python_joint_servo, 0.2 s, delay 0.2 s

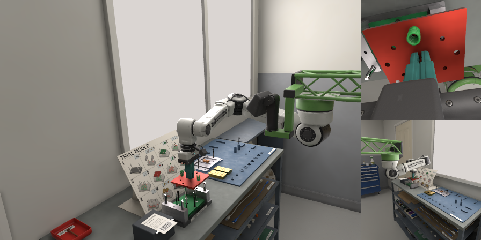R joints 10 104 -94 106 103 -82 96, 763 310 151, -1 0 -100, -2 -100 0, 5. Torso joints 385. Base. Camera 116 1240 717, 57 -78 -26, -81 -58 -6
arm.servo_j([0.170, 1.812, -1.643, 1.851, 1.791, -1.439, 1.678])
arm.gripper.move(0.005)
torso.move(0.385)
base.move(0.000, 0.000, 0.000)

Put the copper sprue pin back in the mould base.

arm.servo_j([0.052, 1.762, -1.682, 1.756, 1.742, -1.427, 1.700])
arm.gripper.move(0.000)
